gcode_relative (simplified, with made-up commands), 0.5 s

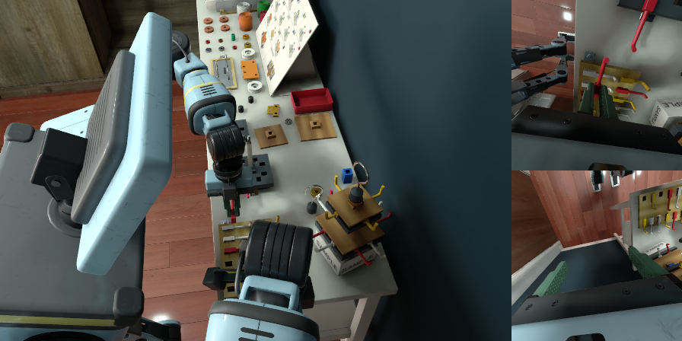R 388 -189 1183, 0 0 -100, 0 100 0, 110. L 337 215 938, -1 -17 -98, 100 -5 0, 11. Base. Camera 342 -451 1837, 6 66 -75, 99 -13 -3

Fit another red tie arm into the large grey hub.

T2 G91 G1 X3.3 Y42.7 Z2.4 A0.0 B-0.2 C20.8 S0.0
